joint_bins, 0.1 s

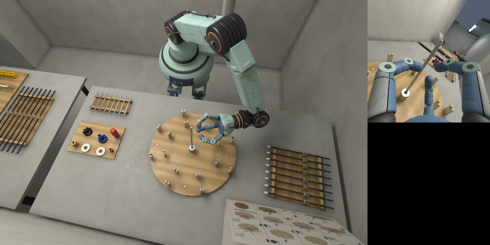R joints -46 47 95 -76 106 -119, 440 163 193, 43 -90 0, -90 -43 2, 27, tips 0 -22 133, 18 11 132, -19 11 133. Torso joints 203. Base. Camera 790 216 929, -46 -14 -88, -20 98 -5

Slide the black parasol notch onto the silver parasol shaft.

127 128 127 129 129 127 49 128 128 128 128 128 128 128 128 128 128 128 128 128
